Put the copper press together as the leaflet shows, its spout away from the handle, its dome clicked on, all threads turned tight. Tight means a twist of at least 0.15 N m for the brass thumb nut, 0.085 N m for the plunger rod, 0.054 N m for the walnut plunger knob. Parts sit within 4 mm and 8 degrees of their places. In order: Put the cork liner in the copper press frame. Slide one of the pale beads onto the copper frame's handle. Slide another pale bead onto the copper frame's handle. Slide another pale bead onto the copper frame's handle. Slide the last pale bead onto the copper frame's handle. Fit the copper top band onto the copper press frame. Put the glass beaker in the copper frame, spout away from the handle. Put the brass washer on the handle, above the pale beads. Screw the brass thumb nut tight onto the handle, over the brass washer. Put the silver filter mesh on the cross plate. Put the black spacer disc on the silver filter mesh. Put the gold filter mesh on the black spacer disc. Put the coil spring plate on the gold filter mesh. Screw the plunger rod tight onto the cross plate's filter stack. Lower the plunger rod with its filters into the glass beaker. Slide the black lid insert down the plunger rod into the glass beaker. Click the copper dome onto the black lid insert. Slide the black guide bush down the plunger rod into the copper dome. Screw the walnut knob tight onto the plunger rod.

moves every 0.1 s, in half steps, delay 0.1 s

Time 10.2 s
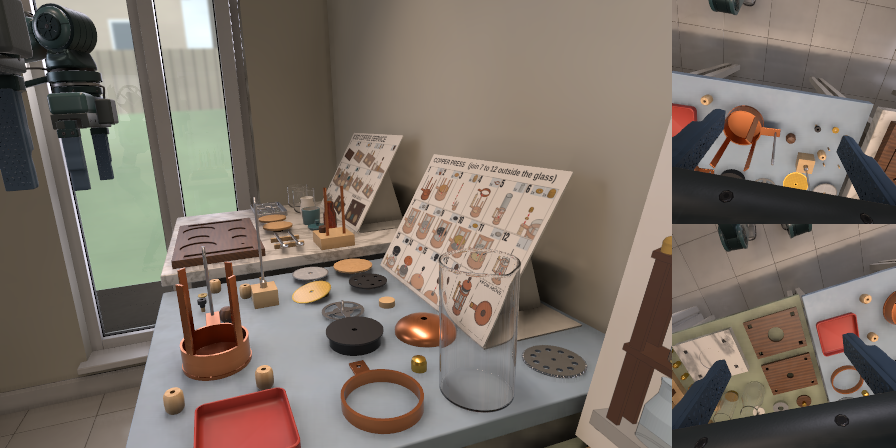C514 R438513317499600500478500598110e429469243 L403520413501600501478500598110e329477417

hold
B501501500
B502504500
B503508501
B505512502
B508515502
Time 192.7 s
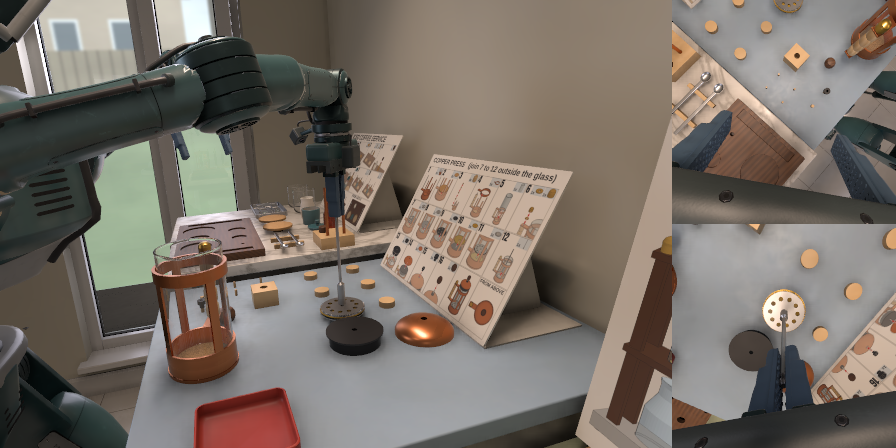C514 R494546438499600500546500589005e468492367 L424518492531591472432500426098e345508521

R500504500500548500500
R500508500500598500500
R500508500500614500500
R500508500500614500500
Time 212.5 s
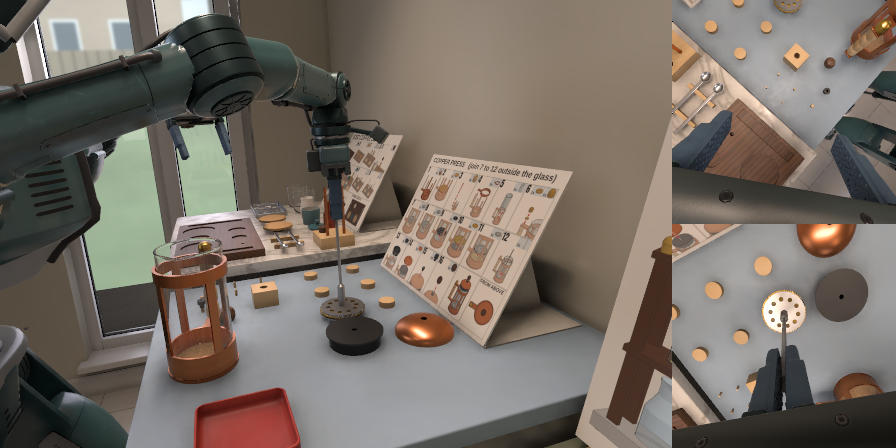C514 R494547438501600500477500403005e465486368 L424518492531591472432500426098e345508521

R497510500499620501500
R499510501500620503500
R499510501499620501500
R499510501499620501500
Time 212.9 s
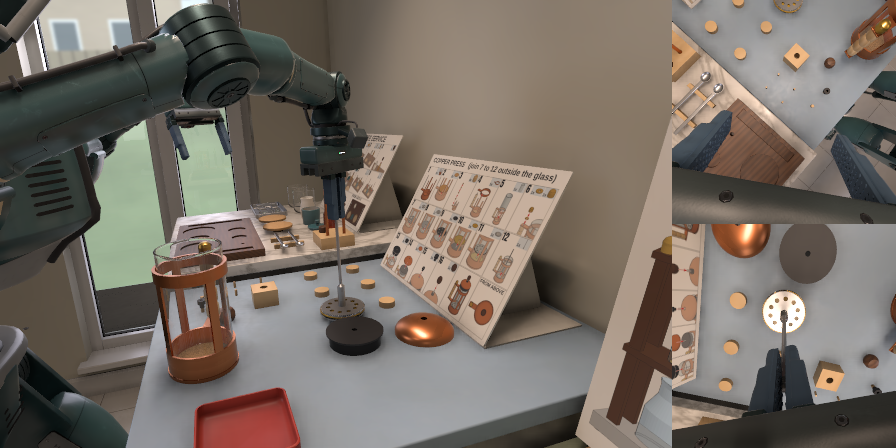C514 R494547438500600500415500448005e464484369 L424518492531591472432500426098e345508521

R499510501501612501511e493486507
R500510500501570501500
R500504500500526500500
hold
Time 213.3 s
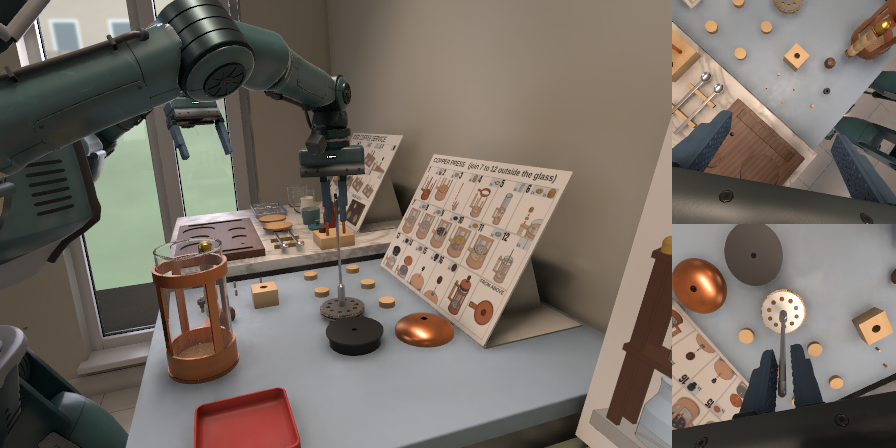C514 R494549438500600500400500509016e463482370 L424518493531591472432500426098e345508521

R500498500500492500500
R500496500500450500500
R499494499500406500500
R500496497500386500500
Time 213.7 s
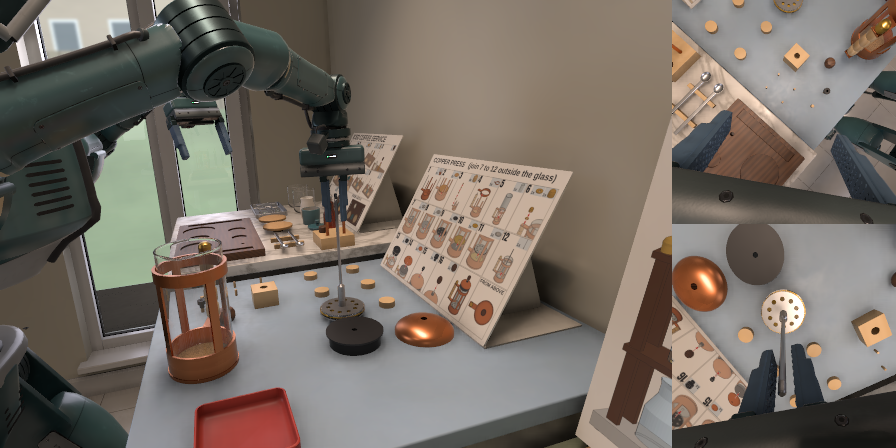C514 R494548438500600500403500474016e464483369 L424518492531591472432500426098e345508521

R501498499499382499500
R501500499499380499500
R500500500500380500500
R500502500500382500500
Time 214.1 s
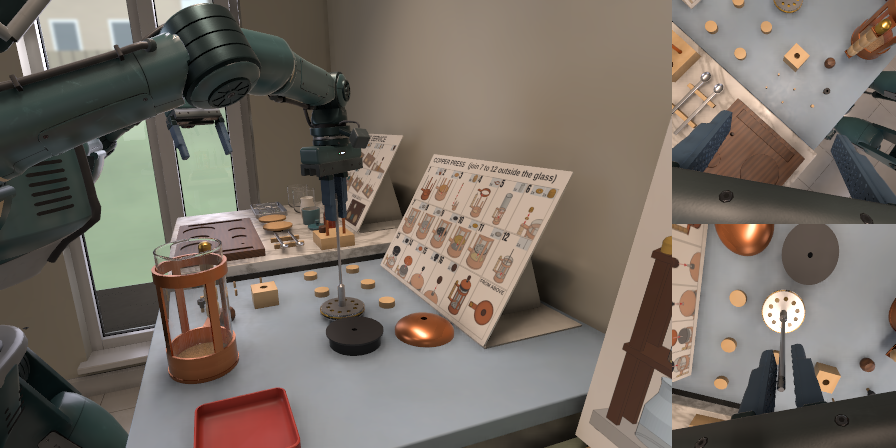C514 R494547438500600500460500408016e465486368 L424518492531591472432500426098e345508521

R501500499500380500500
R500500500500380500500
R501500501501382499500
R501500501500382497500
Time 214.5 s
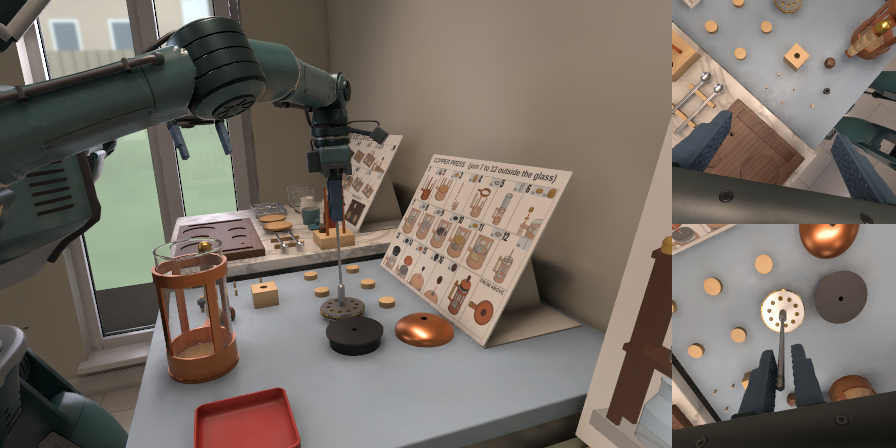C514 R494547438500600500547500411016e467489367 L424518492531591472432500426098e345508521

R501500499499380499500
R500500500500380500500
R501500501500382500500
R500502500500382500500
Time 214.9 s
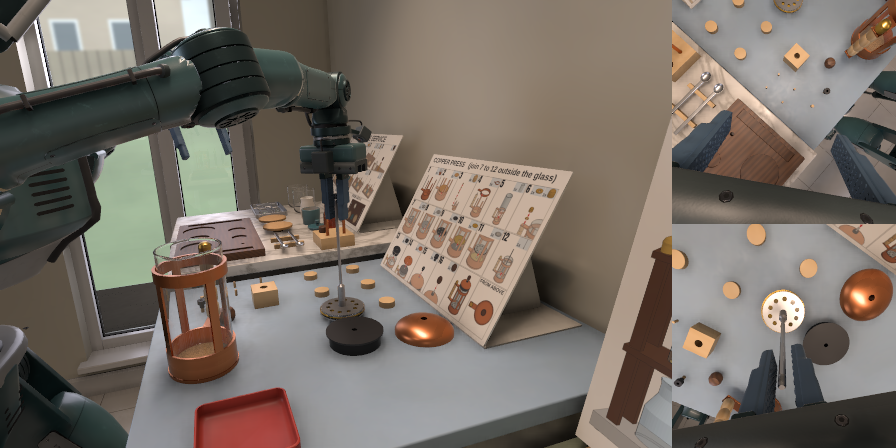C514 R494547438500600501596500471016e468491367 L424518492531591472432500426098e345508521

R500502500500382500500e500502500
R500500500500380500500
R500498503499380499500
R499500501500380500500
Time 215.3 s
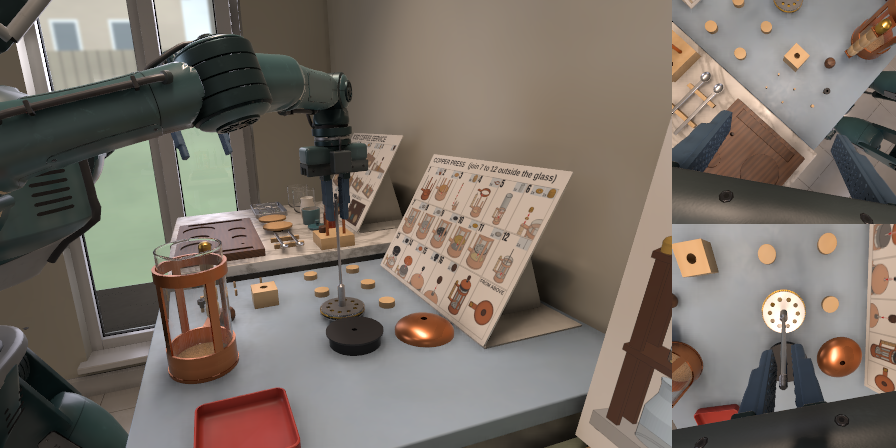C514 R494547438500600500576500565016e468492367 L424518492531591472432500426098e345508521

R500500500500382500500
R500500500500382500500
R500500500500380500500
R500500500500380500500
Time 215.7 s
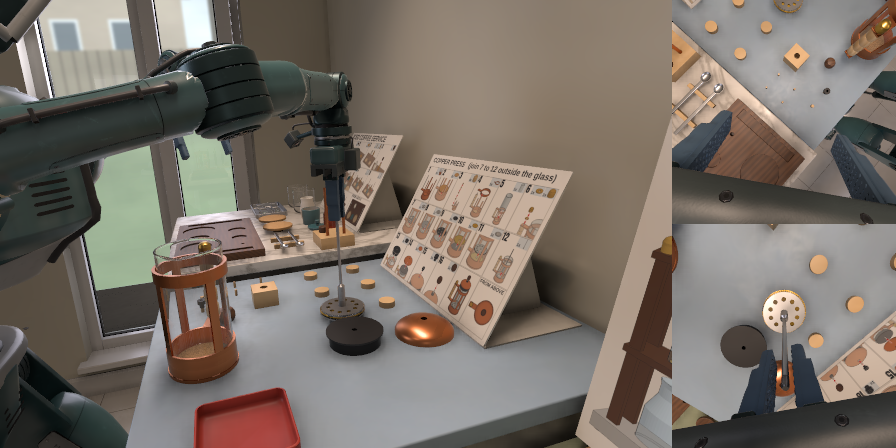C514 R494547438499600500496500600016e468494367 L424518492531591472432500426098e345508521

R500500500500382497500
R500502500499382499500
R500500500500390500484
R500500500500430500500
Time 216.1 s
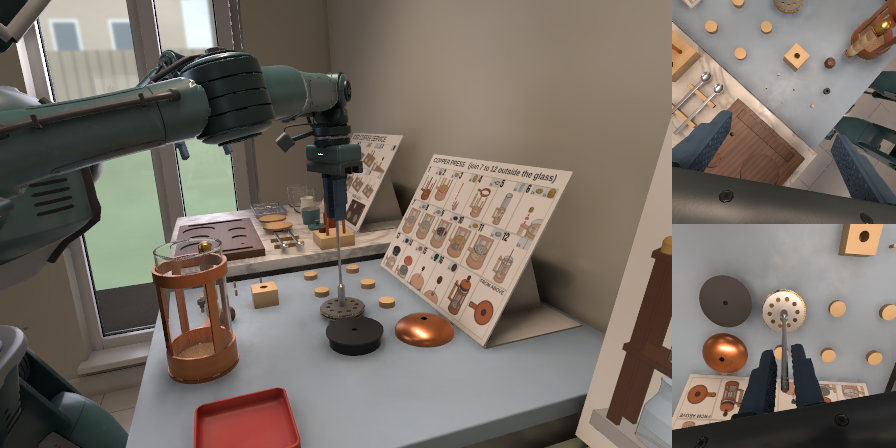C514 R494547438499600500421500562014e468496367 L424518492531591472432500426098e345508521

R499500499500474500500
hold
hold
hold
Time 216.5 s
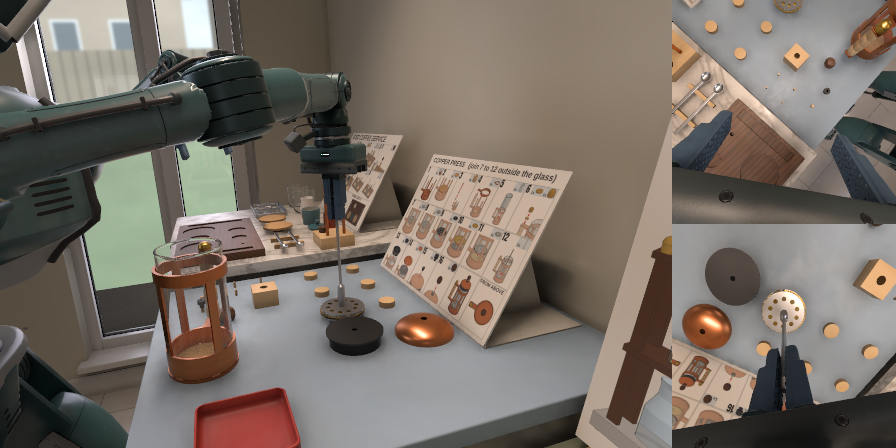C514 R494547438500600500415500552005e469496367 L424518492531591472432500426098e345508521

R500508500500550500500
R501516501500600500500
R501518501501618501500
R501518501501622501500e500494497
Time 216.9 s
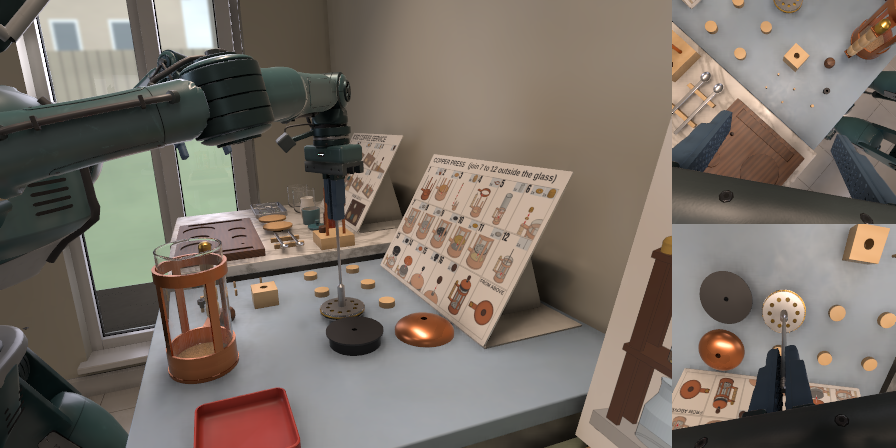C514 R494547438500600500468500595005e468496367 L424518492531591472432500426098e345508521

R503518500501620501500e500492497
R503518500501620501500e501498499
R503518500501620501500e503502500
R501518501501622501500
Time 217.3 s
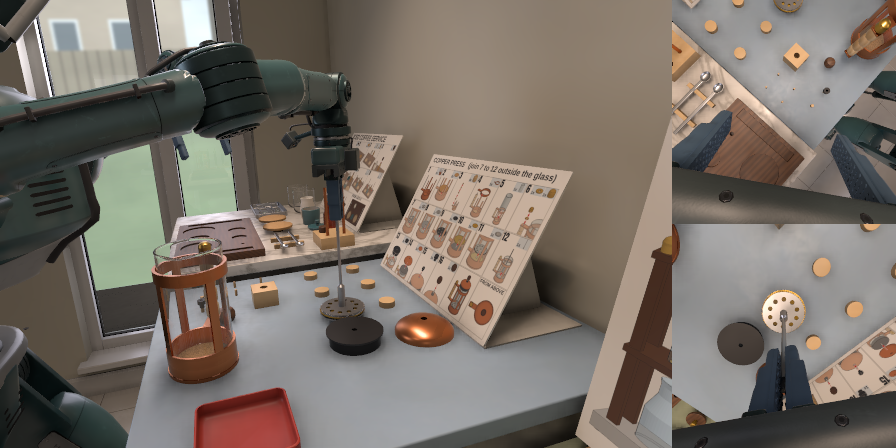C514 R494547438500600500544500590005e468493367 L424518492531591472432500426098e345508521

R501518501501620501500
R501518499501620501500
R501518499501620501500
R503518500500620500500
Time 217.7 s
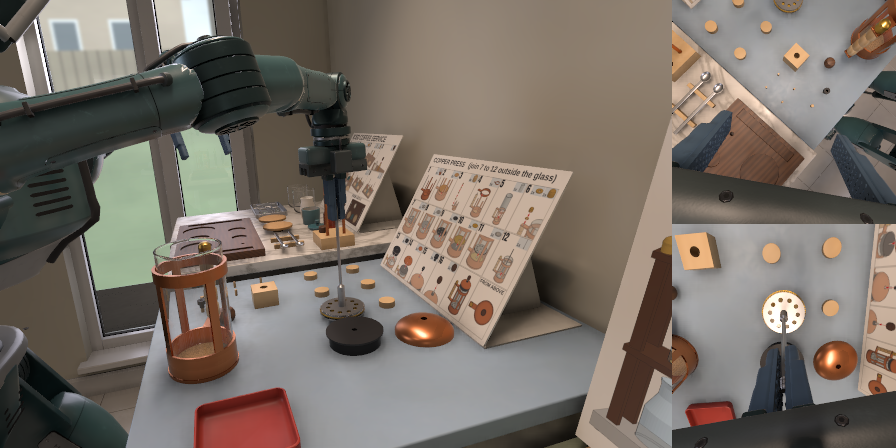C514 R494547438500600501599500510005e468492367 L424518492531591472432500426098e345508521

R503518500500620500500
R501518499500622500500
R501518499500620500500
R501518499500620500500
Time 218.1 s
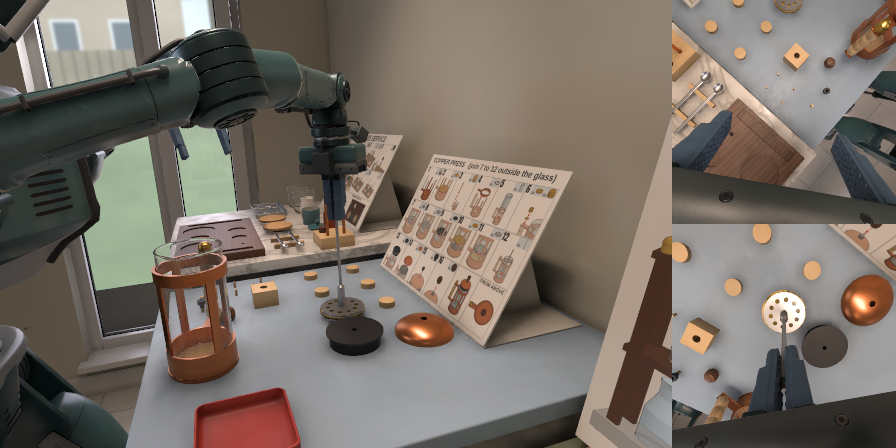C514 R494547438501600501570500429005e467490367 L424518492531591472432500426098e345508521

R500518500500620500500
R500518500499620501500e494492503
R500518500499622501500e493490504
R500518500499622501500e494494503
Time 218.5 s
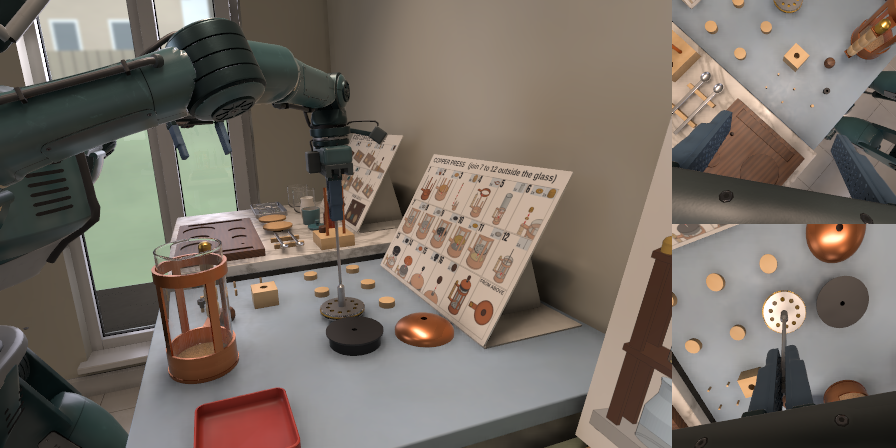C514 R494548438501600500499500400006e466487368 L424518492531591472432500426098e345508521

R499516499500620503500e497494506
R499516499500620503500
R499516501499620501500
R499514501499620501500
